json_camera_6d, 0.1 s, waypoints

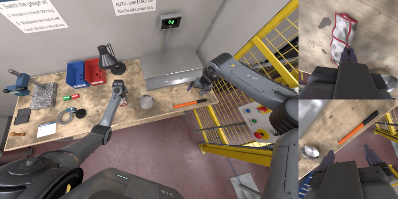R 329 -60 704, 0 36 93, 96 26 -10, 94. L -240 -38 930, -8 36 93, 92 -34 20, 7. Base. Camera 902, 0 -36 -93
{"right": {"position": [0.329, -0.060, 0.704], "rotation": [0.275, -0.896, 0.350, 0.961, 0.257, -0.100], "gripper": 0.094}, "left": {"position": [-0.240, -0.038, 0.930], "rotation": [-0.386, -0.872, 0.301, 0.919, -0.337, 0.204], "gripper": 0.007}, "base": [0.000, 0.000, 0.000]}

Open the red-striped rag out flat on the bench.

{"right": {"position": [0.329, -0.061, 0.704], "rotation": [0.275, -0.896, 0.348, 0.961, 0.257, -0.100], "gripper": 0.094}, "left": {"position": [-0.259, -0.039, 0.845], "rotation": [-0.389, -0.887, 0.247, 0.920, -0.362, 0.148], "gripper": 0.008}, "base": [0.000, 0.000, 0.000]}
